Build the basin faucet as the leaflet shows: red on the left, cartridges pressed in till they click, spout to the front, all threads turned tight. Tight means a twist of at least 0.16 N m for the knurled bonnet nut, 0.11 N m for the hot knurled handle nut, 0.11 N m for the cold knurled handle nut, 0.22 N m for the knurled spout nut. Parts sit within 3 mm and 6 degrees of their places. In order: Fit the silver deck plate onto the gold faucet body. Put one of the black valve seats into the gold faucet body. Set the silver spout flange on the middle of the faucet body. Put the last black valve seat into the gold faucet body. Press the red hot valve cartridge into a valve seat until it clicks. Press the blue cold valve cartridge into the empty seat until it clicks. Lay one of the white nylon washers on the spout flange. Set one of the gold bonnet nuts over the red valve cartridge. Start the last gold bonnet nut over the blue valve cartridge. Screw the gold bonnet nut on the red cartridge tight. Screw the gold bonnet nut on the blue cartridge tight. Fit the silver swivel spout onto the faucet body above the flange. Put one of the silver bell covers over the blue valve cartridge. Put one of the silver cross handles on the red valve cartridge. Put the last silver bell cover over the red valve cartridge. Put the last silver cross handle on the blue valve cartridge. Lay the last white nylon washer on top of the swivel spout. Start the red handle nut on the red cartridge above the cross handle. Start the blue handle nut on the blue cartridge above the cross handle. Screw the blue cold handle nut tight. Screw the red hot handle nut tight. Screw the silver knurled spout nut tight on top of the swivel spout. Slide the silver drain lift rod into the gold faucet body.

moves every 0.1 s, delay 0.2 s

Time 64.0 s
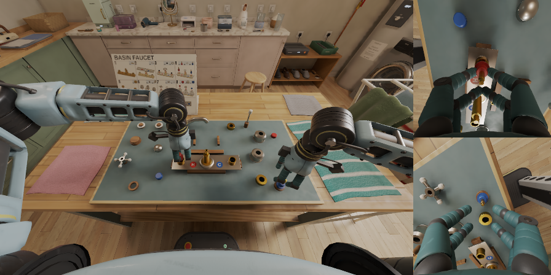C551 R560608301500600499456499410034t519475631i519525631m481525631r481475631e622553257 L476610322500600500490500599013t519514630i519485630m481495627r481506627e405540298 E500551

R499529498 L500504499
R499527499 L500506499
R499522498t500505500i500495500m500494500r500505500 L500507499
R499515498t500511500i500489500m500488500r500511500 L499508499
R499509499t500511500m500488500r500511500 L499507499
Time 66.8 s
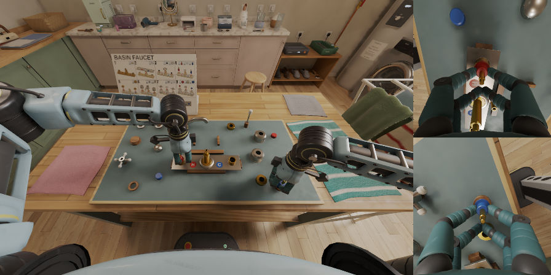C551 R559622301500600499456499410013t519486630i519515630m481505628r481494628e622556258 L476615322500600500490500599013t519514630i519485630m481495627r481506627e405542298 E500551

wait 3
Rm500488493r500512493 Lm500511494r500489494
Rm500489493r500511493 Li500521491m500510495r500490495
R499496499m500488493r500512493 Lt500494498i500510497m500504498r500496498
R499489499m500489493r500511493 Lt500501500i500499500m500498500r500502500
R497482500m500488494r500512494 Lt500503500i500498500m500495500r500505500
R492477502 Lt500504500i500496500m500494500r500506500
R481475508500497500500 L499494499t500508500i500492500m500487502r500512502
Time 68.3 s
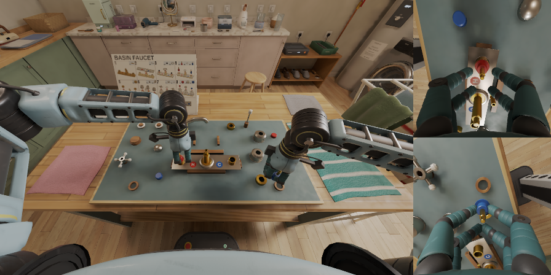C551 R548610307500600499464499407013t519486630i519515631m481505628r481494627e614556276 L475609323500600500490500599032t519524631i519476631m481479630r481521630e404539297 E500551

R440492527501484500500 L466478544500502500500t500503501i500497500m500496501r500504501
R444495526501486501500 L462487549500503500500
R457501520501490501500 L460493551500503500500m500498500r500502500
R471508513501494501500 L460497552500504500500
R485511506 L461500552501504501500e507504506
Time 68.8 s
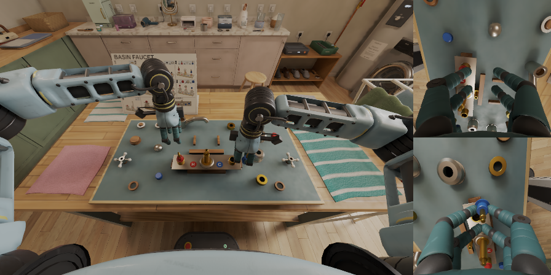C551 R523606319501600499487499401013t519486630i519515631m481505628r481494627e594555297 L464598339500600499492501600037t519527632i519474631m481474631r481526631e401538295 E500551

R494510502 L461504552501504501500e511505508
R499506500 L462511551502504501500
L463520549502504501500
L467528544502503501500
L473533536
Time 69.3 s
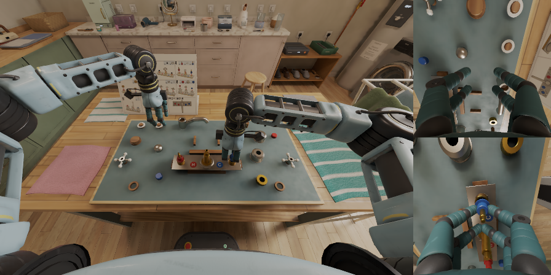C551 R517610321500600499491499400013t519486630i519515631m481505628r481494627e590557299 L447600361501600499498501600038t519527632i519473631m481473631r481527631e405542298 E500551

L481532525502502501500
L488527516
Ri500477489m500487493 L493519508
L497512503
L499506501
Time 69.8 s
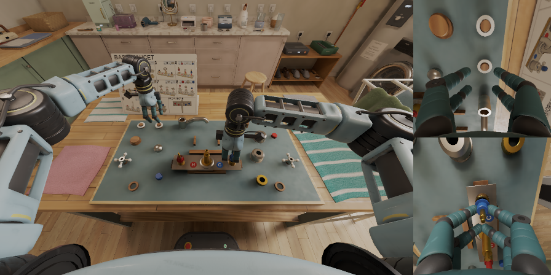C551 R517610321500600500491500400013t519486630i519515631m481505628r481494627e590557298 L437612374500600499502501600038t519527632i519473631m481473631r481527631e412549302 E500551

hold
L500501499500500500500
hold
hold
hold
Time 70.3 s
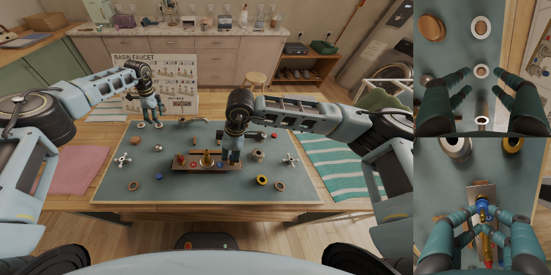C551 R517610321500600500491500400013t519486630i519515630m481505627r481494628e590557298 L436614375500600500502500600038t519527632i519473631m481473631r481527631e413550302 E500551

hold
hold
R501500499 L501499498
L502499498
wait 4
R501501499
R501502499
R501503498
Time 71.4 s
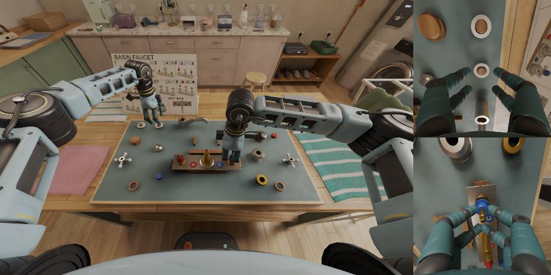C551 R517611321500600500491500400013t519486630i519515630m481505627r481494628e590557298 L437614375500600500502500600038t519527632i519473631m481473631r481527631e413550303 E500551

R501504498
R501506499
R500508499
R500509499
R500507499
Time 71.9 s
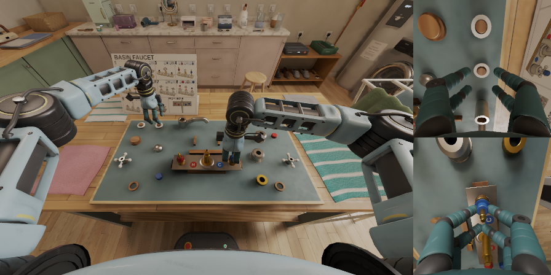C551 R518613321500600500491500400013t518486630i519515630m481505627r481494628e591558298 L437614375500600500502500600038t519527632i519473631m481473631r481527631e413550303 E500551

R501506499
R501505499
R501507498
R501508499
R501510499
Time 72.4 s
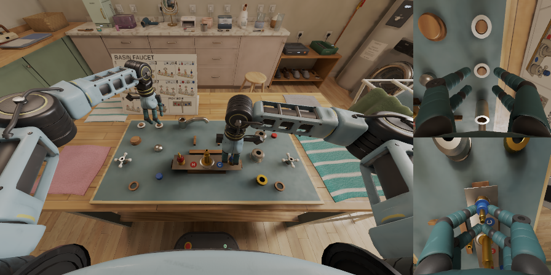C551 R518615322500600500491500400012t518486630i519515630m481505627r481494628e590559299 L437614375500600500502500600038t519527632i519473631m481473631r481527631e413550303 E500551

R501511499i500479490
hold
hold
R502510498
hold
R502507498
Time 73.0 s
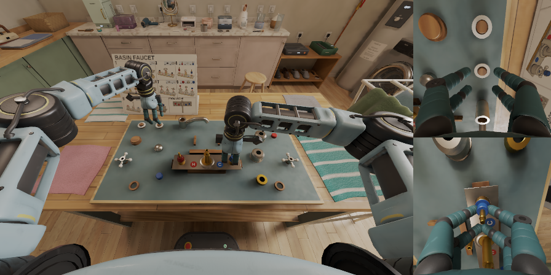C551 R518615322501600500491500400012t518487630i519515629m481505627r481494628e590559299 L437615376500600500502500600038t519527632i519473631m481473631r481527631e413550303 E500551

R502504498
R502501498
R501499498 L501499499
R501497498
R501496498
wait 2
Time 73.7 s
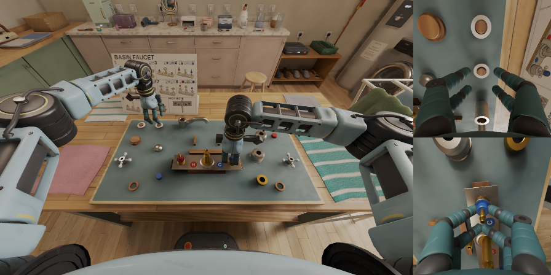C551 R518615321501600500491500400013t518486630i519515630m481505627r481494628e590558298 L437615375500600500502500600038t519527632i519473631m481473631r481527631e413550302 E500551

hold
R501499498
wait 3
Rt500509497i500486495m500492497r500508497 L501508498
Rt500501499i500498499m500499499r500501499 L501518497
Rt500498500i500502500m500502500r500498500 L500525497
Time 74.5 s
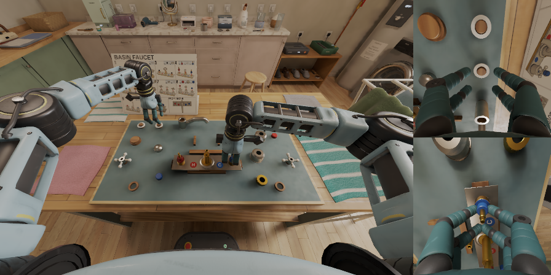C551 R518615321500600500491500400013t518486630i519515630m481505627r481494628e591559298 L437614375500600500502500600038t519527632i519473631m481473631r481527631e413550302 E500551

R500498499t500496500i500504500m500504500r500496500 L500526498
R501490499t500493500i500508500m500511501r500490501 L500521498
R501480500t500491500i500509500m500513502r500488502 L500513498t500493500i500506500m500506500r500494500
R502467505500497500500t500494500i500505500m500513502r500488502 L500506498t500487500i500512500m500512500r500488500
R503459512500492500500t500495500i500504500m500511502r500489502 Li500512500m500512500r500488500
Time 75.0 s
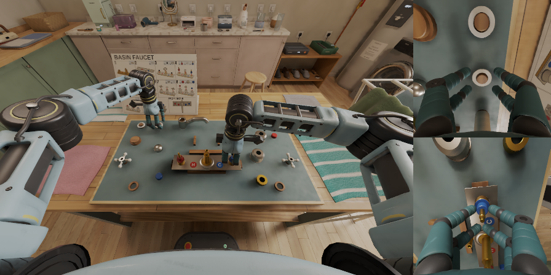C551 R518614321500600500491500400021t518482631i519519630m481509628r481490628e590558298 L437624375500600500502500600038t519527632i519473631m481473631r481527631e414554303 E500551

R505460526500477500500t500496500i500503500m500510501r500490501 Lt500497499i500504499m500504499r500496499
R507467537500461500500m500507501r500493501 Lt500495498i500508498m500508498r500492498
R509477544500450500500m500505501 Lt500495497m500507497r500493497
R509486544500446500500 Lt500494498i500507498
R509493542501444500500
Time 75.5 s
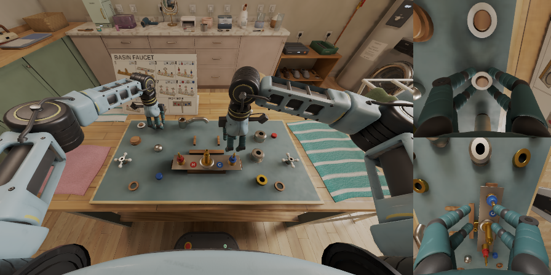C551 R519598331500600499521499402038t518473631i519527631m481526631r481474631e588551300 L437625375500600500502500600016t519516631i519483631m481483631r481517631e414555303 E500551

R508497540501443500500r500499500 Lm500506498
R508500538502443500500
R508502538502443500500
R508505537502443500500
R508509537501443500500
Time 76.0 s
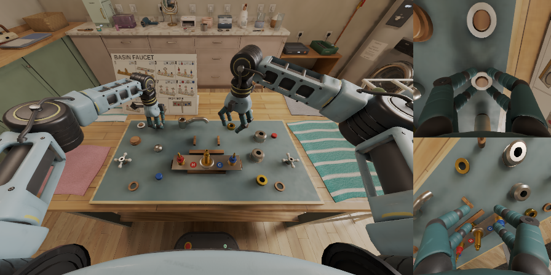C551 R523595349500600499587499450039t518472631i519527631m481528631r481472631e582551303 L437625375500600500502500600014t519515630i519484631m481483630r481516630e413555303 E500551

R508517536501444500500
R508524535501444501500
R507532531501447501500
R506537527502451500500
R505535520502464500500
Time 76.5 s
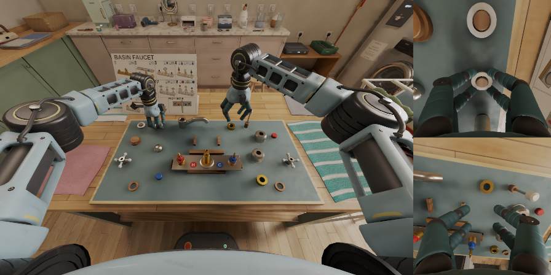C551 R526601365500600499595501531039t518472631i519527631m481528631r481472631e573553306 L437625375500600500502500600015t519515630i519484631m481483630r481516630e413555303 E500551

R504528513502476500500
R502519506
R501512502
hold
hold
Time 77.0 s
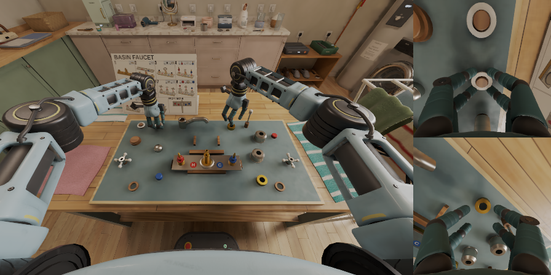C551 R528613372500600499574501568039t518472631i519527631m481528631r481472631e568557306 L437625375500600500502500600015t519515630i519484631m481483630r481516630e413555303 E500551

hold
hold
L501492498
L502484497t500497500m500507498
L507471492
L513461486
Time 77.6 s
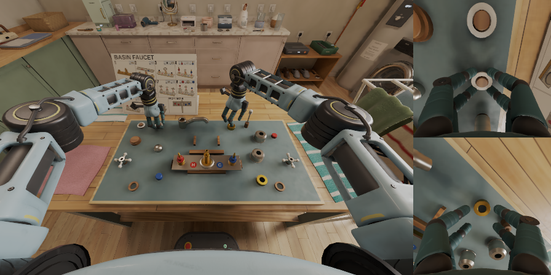C551 R528615373500600500573500568039t518472631i519527631m481528631r481472631e567557306 L437624375500600500502500600015t519515630i519484631m481483630r481516630e413554302 E500551

L521451480
L527447474
L534449468
L540456463
L546469458499501500500
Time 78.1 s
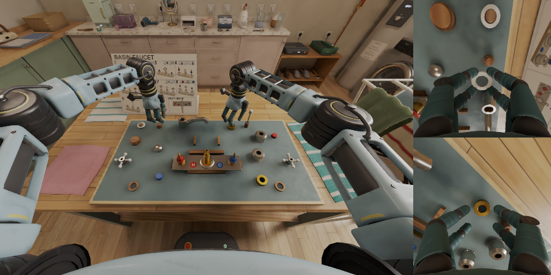C551 R528615373500600500573500568039t518472631i519527631m481528631r481472631e567557307 L444606368500600501502499600013t519515631i519485630m481484630r481515630e407544299 E500551

L550480454
L552489452
L553495451e511491503
L553499451e516490505
L553502451e520493507
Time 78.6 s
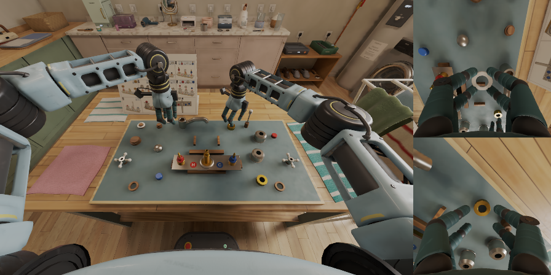C551 R527615373500600500573500568039t518472631i519527631m481528631r481472631e567557307 L462596352500600501502499600014t519515631i519484630m481484630r481516630e407539298 E500551

L553506451499501500500
L552510452
L548515455
L542519461
L530521472
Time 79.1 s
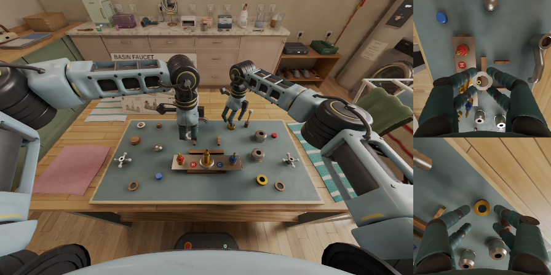C551 R527614373500600500573500568039t518472631i519527631m481528631r481472631e567557307 L487597330499600501503499600014t519515631i519484630m481484630r481516630e417535302 E500551

L517521483
L507516491
L502511496
hold
hold
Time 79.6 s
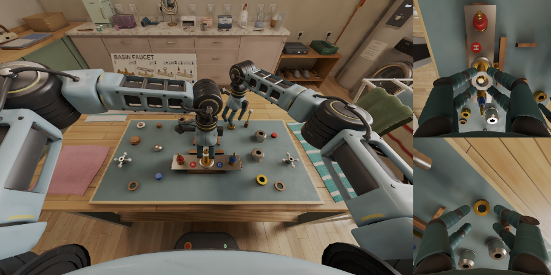C551 R527614373500600500573500568039t518472631i519527631m481528631r481472631e567557307 L496605321499600500503500600014t519515631i519484630m481484630r481516630e423538304 E500551

L500500499500500499500
hold
hold
hold
hold
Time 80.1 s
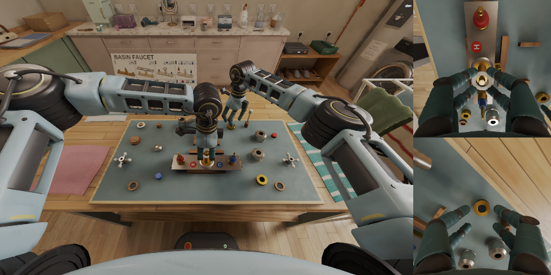C551 R527614373500600500573500568039t518472631i519527631m481528631r481472631e567557307 L497606321500600500503500600014t519515631i519484630m481484630r481516630e423538304 E500551

L500501499
L500502498t499496498i501505498m501506498r501494499
L500504498
L500504499
L500506499
L499508499
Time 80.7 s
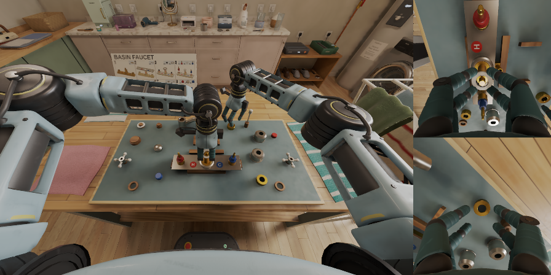C551 R527614373500600500573500568039t518472631i519527631m481528631r481472631e567557307 L497607321500600500503500600014t519515631i519484630m481484630r481516631e423539304 E500551

L500514499
L500520499
L500521499m500504499r500495498
L499519499t500498500i500502500m500503500r500496499
L499514498t500503502i500496503m500496503r500502502
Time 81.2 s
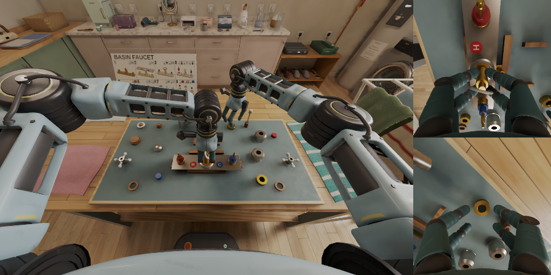C551 R527614373500600500573500568039t518472631i519527631m481528631r481472631e567557307 L497613321500600500503500600006t518511629i519489629m481489629r481512630e424542305 E500551

Lt500502501i500498502m500498501r500501501
Lt500503502i500497502m500497502r500504502
Lr500502501
Lt500503501i500497501m500496501r500505501
Lt500503500i500497500m500497500
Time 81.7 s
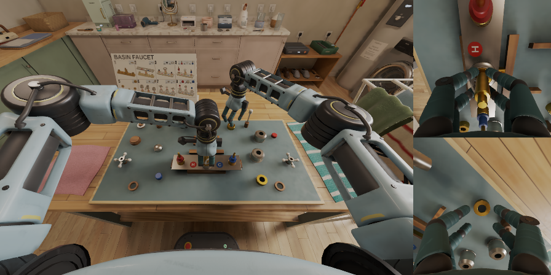C551 R527614373500600500573500568039t518472631i519527631m481528631r481472631e567557307 L497617321500600500503500600010t518513631i519487631m481487631r481512631e424544305 E500551

L499499499t500502500i500498500m500498500r500502500
L498499499500497500500t500504500i500496500m500496500r500504500
L498499499500492500500t500502500i500498500m500498500r500502500
L498500498500486500500t500505500i500494500m500495500r500506500
L498500498500482500500t500501500i500498500m500498500r500502500
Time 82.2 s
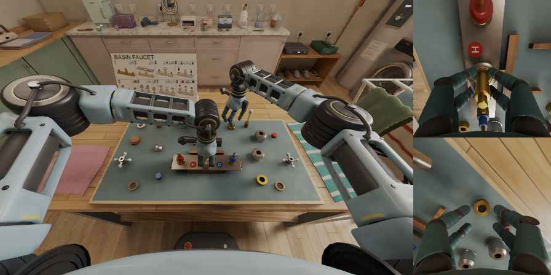C551 R527614373500600500573500568039t518472631i519527631m481528631r481472631e567557307 L496617321500600500501500600018t518517632i519483631m481483631r481517631e424543305 E500551

L498499499500480500500t500505500i500494500m500494500r500506500
L499498499500479500500
L499498499500479500500
L500498499500479500500
L501498499500478500500
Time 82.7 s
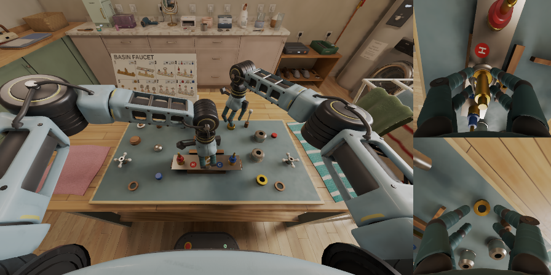C551 R527614373500600500573500568039t518472631i519527631m481528631r481472631e567557307 L496617321500600500474500597029t518523632i519477631m481477631r481523631e423543305 E500551

L502497499500478500500
L502497499500483500500
L502497500
hold
Lr500501500
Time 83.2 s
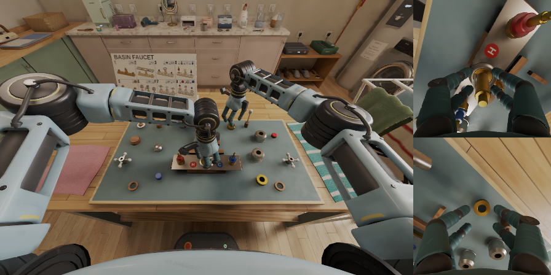C551 R527614373500600500573500568039t518472631i519527631m481528631r481472631e567557307 L496616321500600500448500586031t518524632i519476631m481476631r481523631e424542305 E500551

L500499499
Lr500502500
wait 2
L500499498t500498499i500502499m500502499r500499499
L501499497500501500500t500494498i500507498m500508498r500493498
L501500496t500491498i500512497m500512497r500488497
L502500495t500494499i500509498r500490498
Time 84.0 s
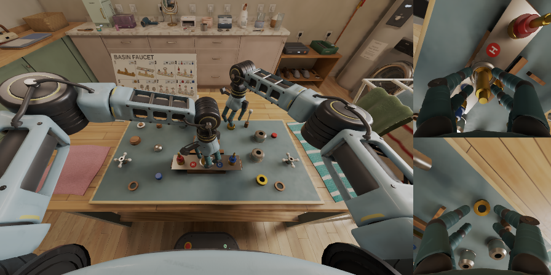C551 R527614373500600500573500568039t518472631i519527631m481528631r481472631e567557307 L497616320500600500446500584028t518522631i519478630m481478631r481523630e424542305 E500551

L502500495t500498501i500502501m500502501r500498501
L502499496t500498501i500496502m500496502r500500502
L502499496i500495502r500500502
L502499496t500496500m500496501r500498501
L501500496t500496500r500496500
